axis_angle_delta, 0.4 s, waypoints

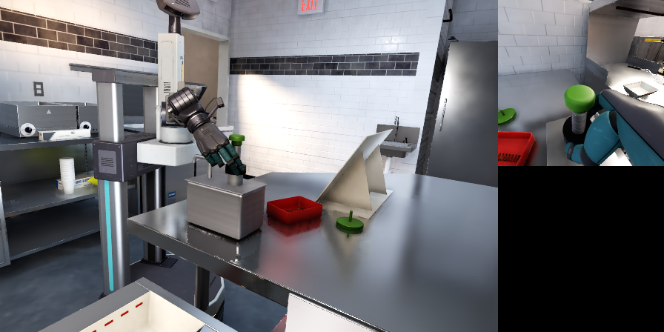R 504 -569 1060, 49 30 -82, 51 -86 -1, 47, tips 16 16 122, 24 78 123, 6 79 123, -8 28 68, -17 30 58. Base. Camera 719 -1346 1241, -22 95 -22, 97 23 6

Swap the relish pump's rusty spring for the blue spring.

position: 0.0 0.1 -0.2; rotation: -0.01 0.01 -1.00 47.4; gripper: 3.3; thumb: 0.3 3.6 -1.3; index: -0.2 -1.8 -0.3; middle: -0.1 -2.2 -0.7; ring: 0.0 0.0 -0.3; little: 0.0 0.1 -0.1
base: 0.0 0.0 0.0
